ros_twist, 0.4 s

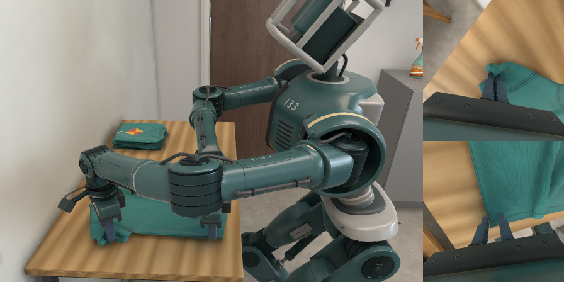R 301 172 789, -2 -17 -99, 0 -99 17, 22. L 554 194 781, -1 1 -100, 54 -84 -1, 4. Base. Camera 284 824 1373, 3 -89 -46, -100 -4 1

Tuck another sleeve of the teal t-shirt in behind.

right_twist: {linear: {x: 0.016, y: -0.044, z: 0.080}, angular: {x: 0.14, y: -0.01, z: -0.08}}
right_gripper: {position: 0.022}
left_twist: {linear: {x: 0.000, y: 0.000, z: 0.000}, angular: {x: 0.00, y: 0.00, z: 0.00}}
left_gripper: {position: 0.006}
cmd_vel: {linear: {x: 0.000, y: 0.000}, angular: {z: 0.000}}
